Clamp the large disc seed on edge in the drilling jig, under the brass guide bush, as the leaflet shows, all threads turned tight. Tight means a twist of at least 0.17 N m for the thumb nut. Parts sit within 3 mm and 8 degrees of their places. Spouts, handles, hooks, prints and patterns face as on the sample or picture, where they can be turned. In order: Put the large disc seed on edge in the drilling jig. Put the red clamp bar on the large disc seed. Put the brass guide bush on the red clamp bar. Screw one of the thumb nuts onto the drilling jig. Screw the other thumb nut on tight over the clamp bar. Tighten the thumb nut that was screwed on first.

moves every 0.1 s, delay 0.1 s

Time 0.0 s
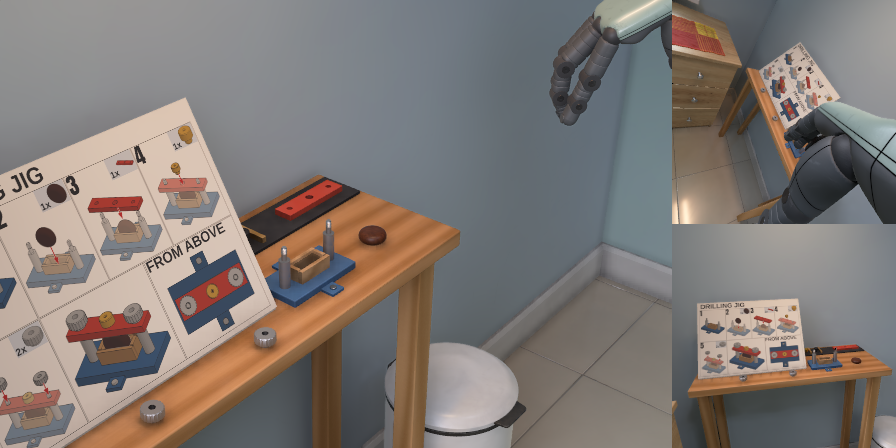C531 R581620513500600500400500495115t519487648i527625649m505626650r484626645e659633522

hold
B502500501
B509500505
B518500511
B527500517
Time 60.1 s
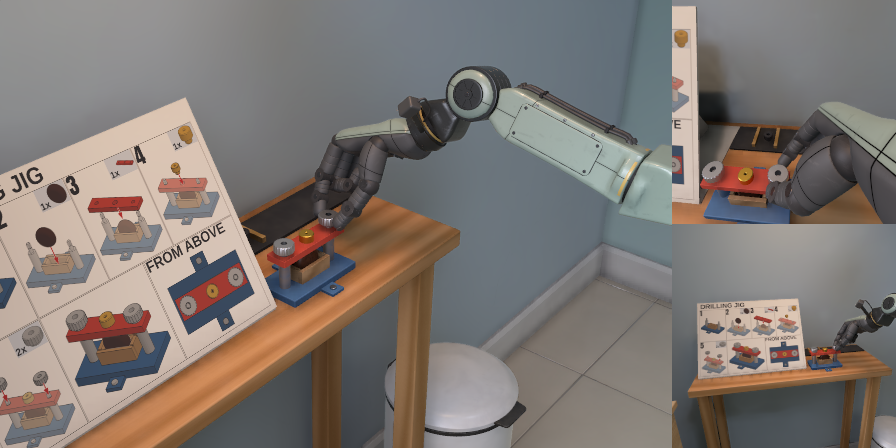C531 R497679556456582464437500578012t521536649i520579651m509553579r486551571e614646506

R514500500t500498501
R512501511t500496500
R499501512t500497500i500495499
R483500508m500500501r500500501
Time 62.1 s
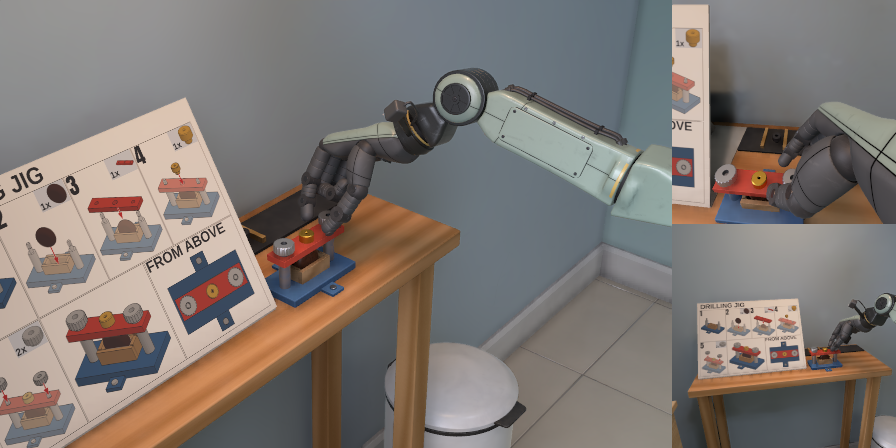C531 R494680553457583464437501578012t520534648i521579650m508553589r486548579e612645507

R524499512t500499500
R516501516i500492499
R499501513t500499500i500490499
R483500508i500496500
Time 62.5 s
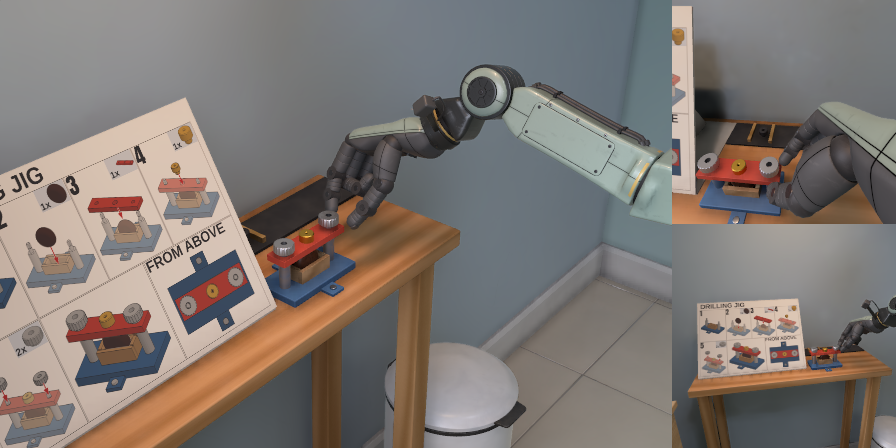C531 R501679559456582464437501578013t520534648i520579650m508553589r486548580e615646506

R475500498i500499500
R476500488i500501500
R486500483
R499501485t503510499i500501500
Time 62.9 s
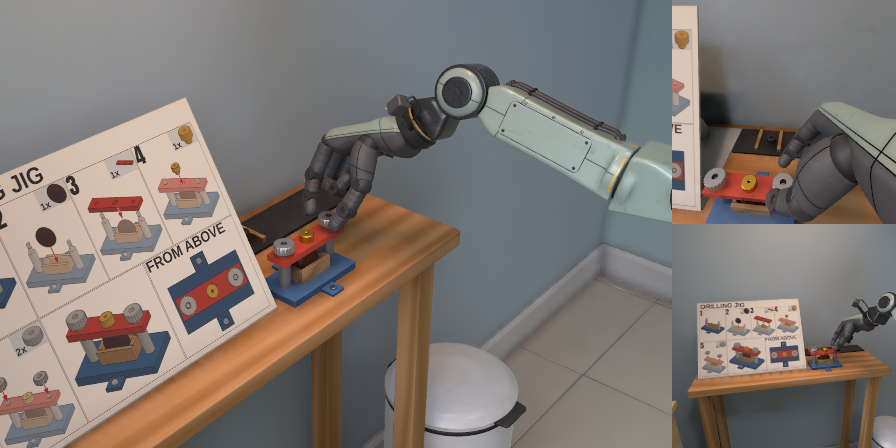C531 R492679555457583464437501577016t519530649i521578650m508553589r486548580e610645508

R515500493
R526499502t500501500
R524500512
R516501516t500498500
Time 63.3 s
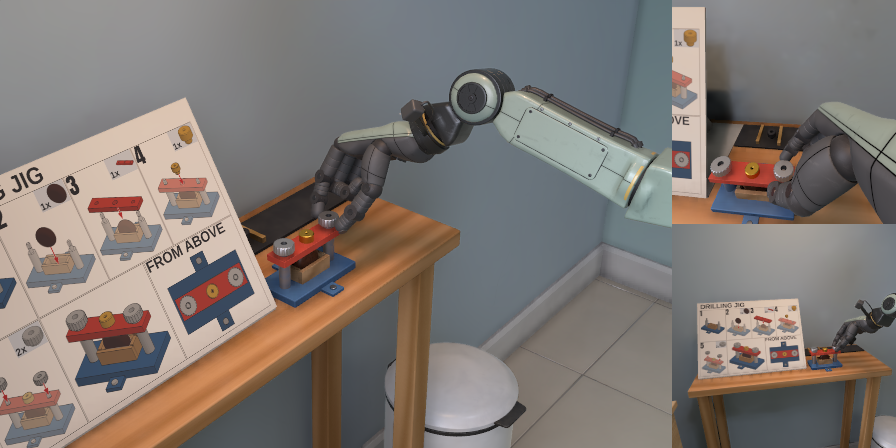C531 R500679556456582464437500578016t520535649i520586651m508553589r486548580e616646505

R499501513i500491498
R483500508i500496499
R475500498i500499500
R476501488i500501500
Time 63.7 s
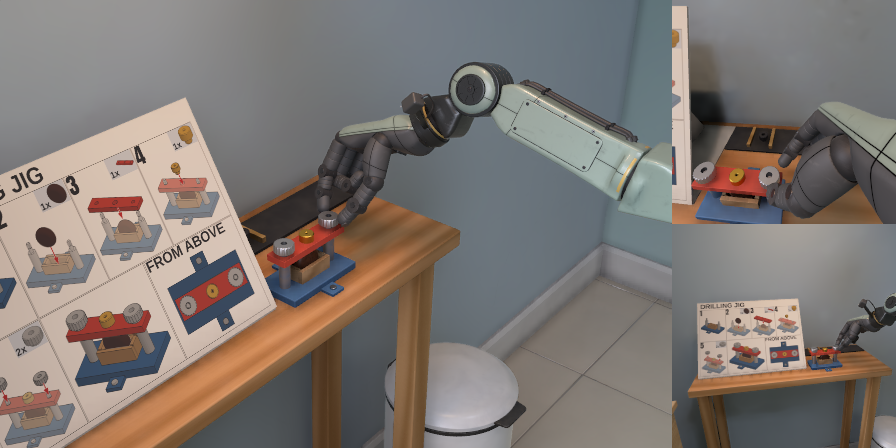C531 R497680559457583464437501578015t518531649i521577649m508553589r486548580e613645507

R486500483t503507500i500501501
R500501484t503510499
R515501493
R525500503t500501500
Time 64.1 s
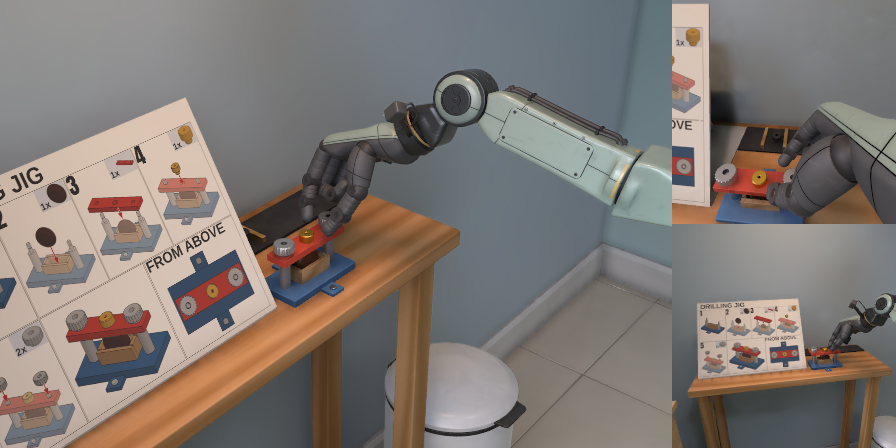C531 R494680553457583464437501578012t520534649i521579650m508553589r486548580e612645507

R523499512t500499500
R518500516t499498500i500492498
R510501511i500490498
Ri500496499
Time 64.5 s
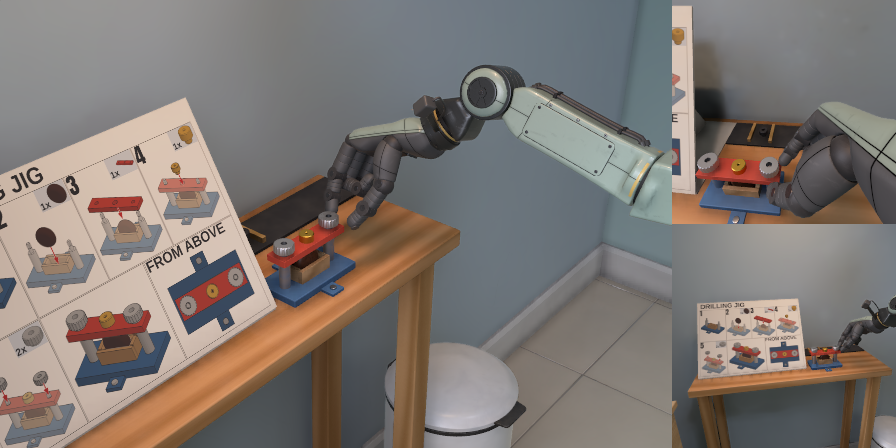C531 R502679558456582464437501578013t520534648i520579650m508553589r486548580e616646505

Ri500499500
Ri500501500
R498500501i500502500
R490500503
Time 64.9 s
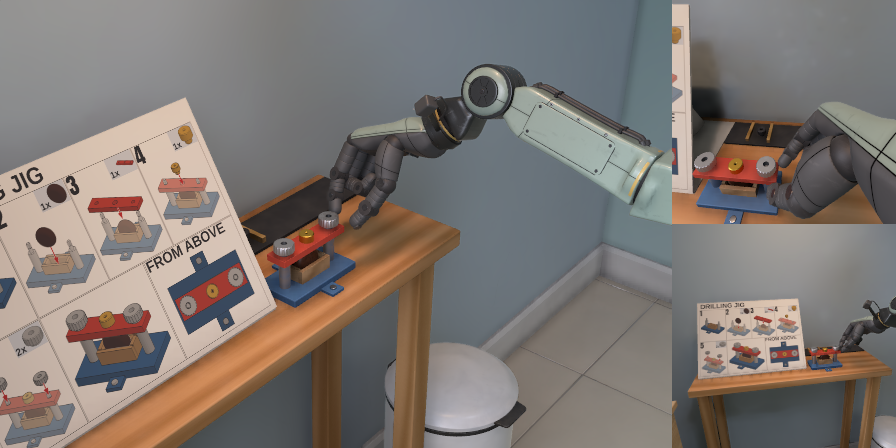C531 R502680558457583464437501578013t519533648i521578650m508553589r486548580e616646505

R481500504
R476499497
R477500488
R486501483t504507500
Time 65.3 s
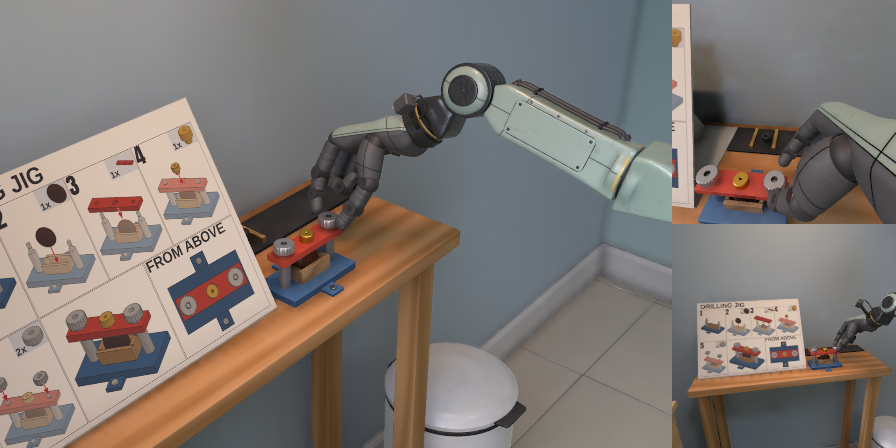C531 R494679557457583464437501577021t516526649i521579650m508553589r486548580e610645508

R499501484t504510499
R515500492
R526500503t500501500
R524499512t500499500
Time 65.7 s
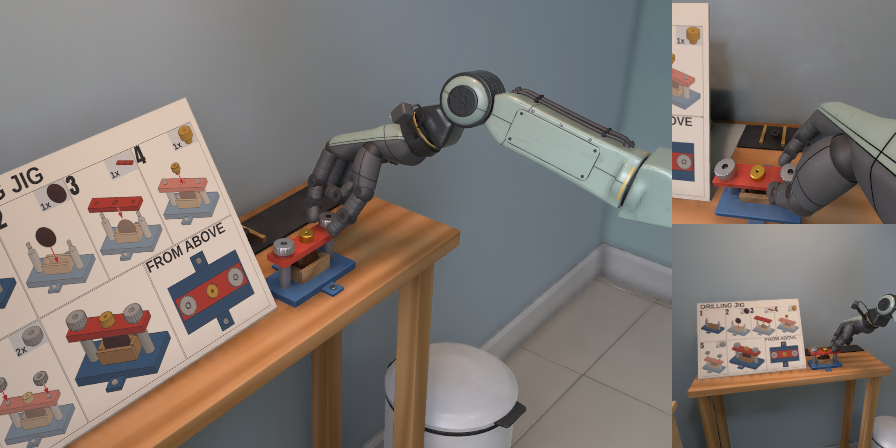C531 R496680553456583464437500578014t520535648i521583651m508553589r486548580e614646506

R515501516i500492499
R499501514i500490499
R484500508t500499500i500496499
R475500497i500499500
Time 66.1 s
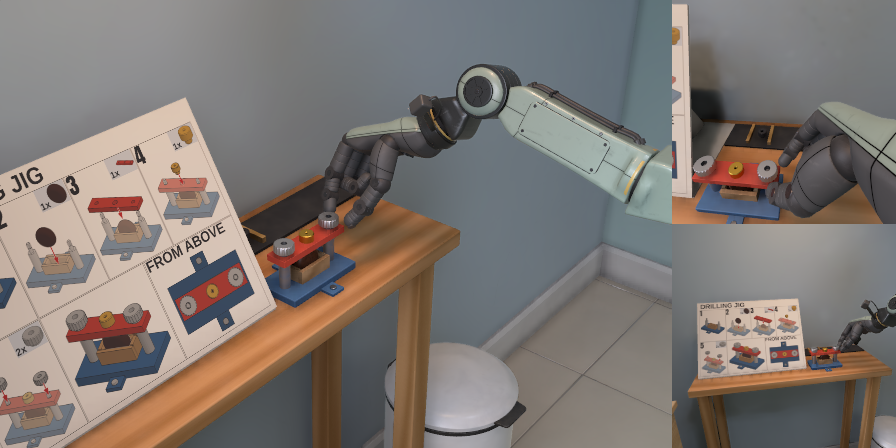C531 R500680559456582464437501578012t520534648i520578650m508553589r486548580e615646506

R476500488i500501500
R486500484t503507500
R499501485t503510499i500501500
R515500492
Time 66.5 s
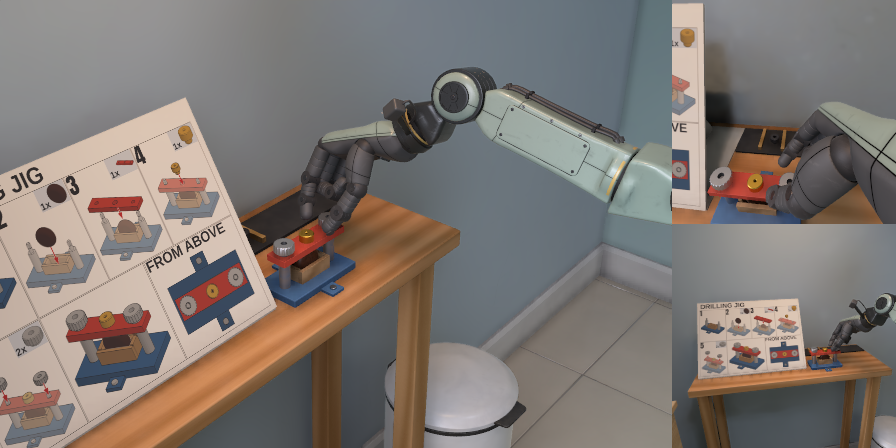C531 R493680553457583464437501578013t520534649i521578650m508553589r486548580e612645507

R526499502t500501500
R524499512t500499500
R516501517t499498500i500492498
R499501514i500490498
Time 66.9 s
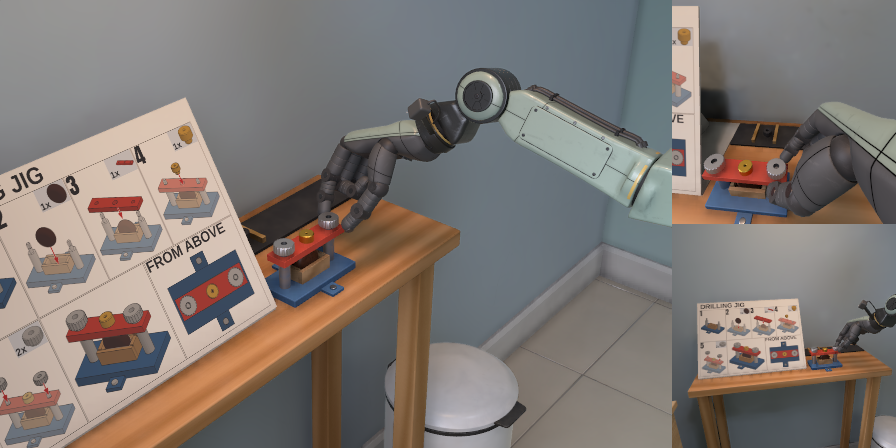C531 R501680557456583464437500578015t520535649i520584651m508553589r486548580e616646505

R483500508i500496500
R475500497i500500501
R477500487
R486501483t506506500i500501500
